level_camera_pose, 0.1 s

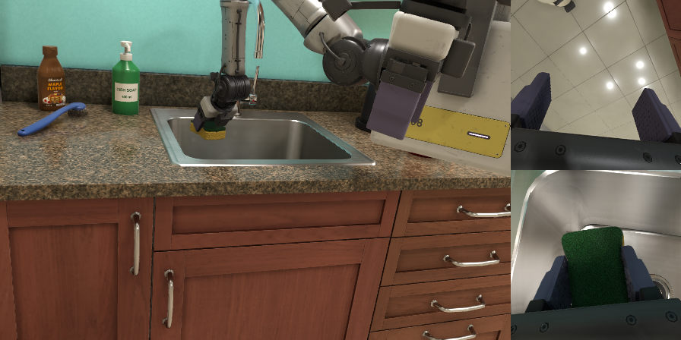R -103 363 1357, -39 75 54, 81 0 58, 55. L 169 107 517, -13 99 5, 43 2 90, 94. Base. Camera 1342, 4 34 94, 99 -10 0
R474591589461575554581500558055 L542527379487599505543502590094 B500500500

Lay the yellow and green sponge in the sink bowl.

R479604592470574560589500545053
